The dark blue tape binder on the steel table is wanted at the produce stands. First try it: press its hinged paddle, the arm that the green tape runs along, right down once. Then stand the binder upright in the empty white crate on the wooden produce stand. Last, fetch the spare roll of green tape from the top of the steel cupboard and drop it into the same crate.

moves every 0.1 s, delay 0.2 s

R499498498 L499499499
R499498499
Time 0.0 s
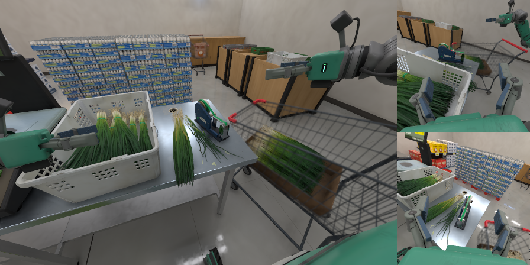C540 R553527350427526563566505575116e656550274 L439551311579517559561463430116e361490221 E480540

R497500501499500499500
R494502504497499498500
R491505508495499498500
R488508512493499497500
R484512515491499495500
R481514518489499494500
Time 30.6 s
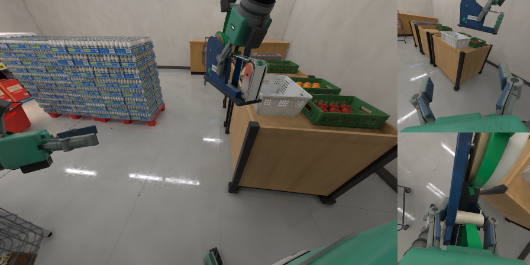C540 R522527353485591539594501535049e609477300 L439551311579517559561463430116e361490221 E480540

B527501489
B533501488
B538500486
B543500483
B547500481
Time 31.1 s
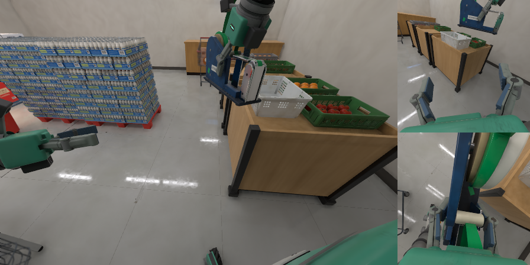C540 R522527353485591539594501534049e609477299 L439551311579517559561463430116e362490218 E480540

B552500480
B557500478
B560500477
B563500476
B566500474
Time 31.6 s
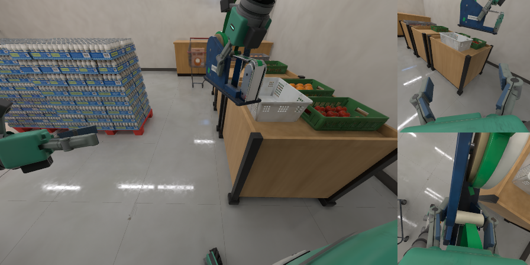C540 R522527353485591539594501534049e609477299 L439552311579518559561463430116e362490220 E480540

B569500473
B572500473
B574500472
B575500471
B576500470
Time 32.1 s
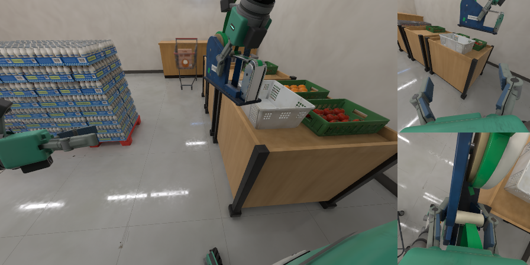C540 R522527353485591539594501534049e610477299 L439552311579517559561463430116e362490220 E480540

B577499470
B577499470
B577499470
B576500470
B576500471
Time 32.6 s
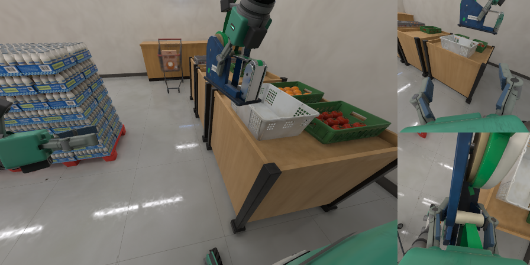C540 R522527353485591539594501534049e610477297 L439552311579517559561462430116e364490215 E480540

B574500472
B572500472
B569500473
B567500474
B564500475
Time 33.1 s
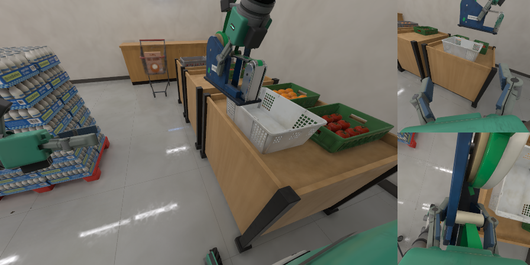C540 R522527353485591539594501534049e610477299 L439552311579517559561463430116e362490220 E480540

B561500476
B557500478
B552500480
B548500481
B544500483
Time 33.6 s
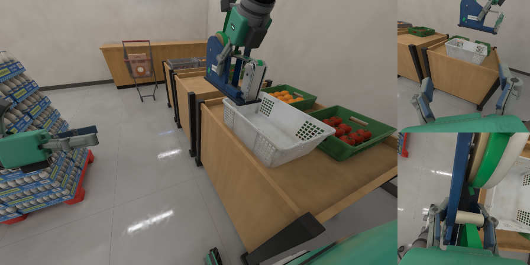C540 R522527352485591539594501534049e610477299 L439552310579518559561462430116e362490219 E480540

B539500485
B534501487
B528501489
B523500491
B517500493
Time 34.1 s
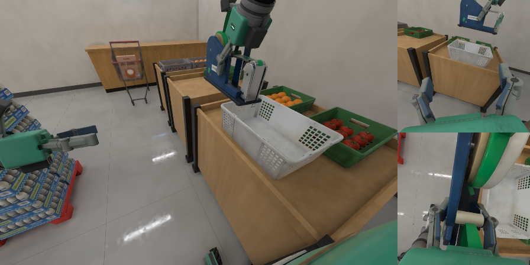C540 R522527352485591539594501534049e610477298 L439552310579518559561463430116e362490217 E480540

B512500495
B506500498
hold
hold
hold
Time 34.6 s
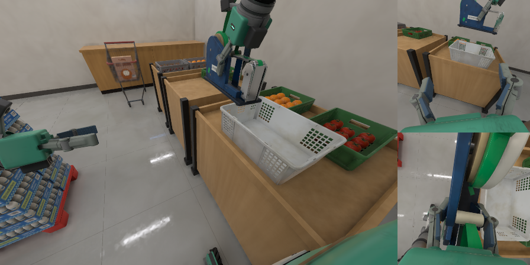C540 R522527352485591539594501534049e610477299 L439552310579518559561462430116e362490219 E480540

hold
R501494498
R509495503
R519497509501499500500
R530499517
